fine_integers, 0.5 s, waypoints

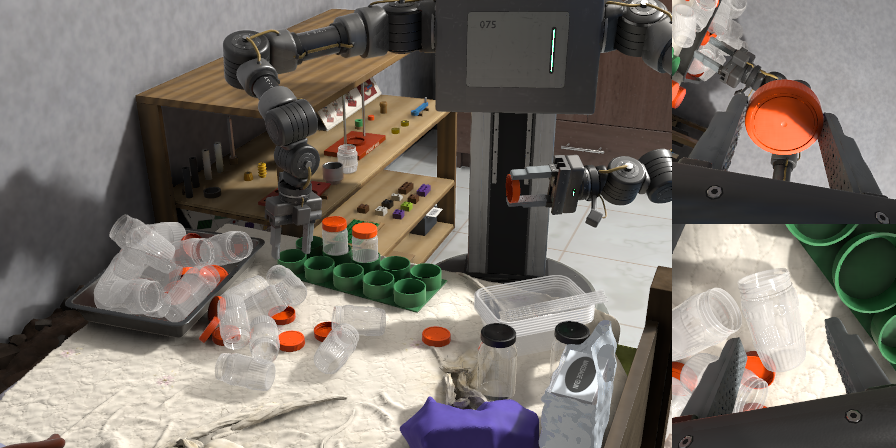R 471 -449 101, 7 -11 -99, -67 73 -13, 62. L 480 11 267, 26 -97 0, 26 7 96, 55. Base. Camera 1983 2 923, -88 -20 -44, -20 98 -5
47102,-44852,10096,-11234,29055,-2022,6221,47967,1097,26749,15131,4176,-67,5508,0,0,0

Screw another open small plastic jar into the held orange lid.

46970,-45836,9784,-11022,29139,-2783,6221,47988,1083,26798,15217,4031,-8,4509,5,0,-2
